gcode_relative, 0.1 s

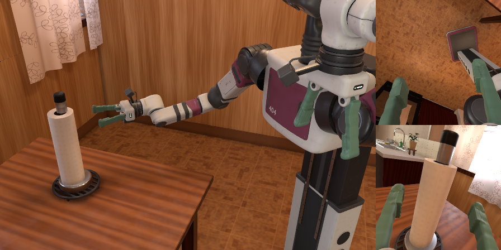R 512 -516 1026, 100 -2 0, -2 -100 0, 100. L 271 287 1325, 0 0 -100, 0 -100 0, 100. Camera 703 684 1652, -36 -79 -49, -91 41 -1

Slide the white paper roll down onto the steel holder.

M2
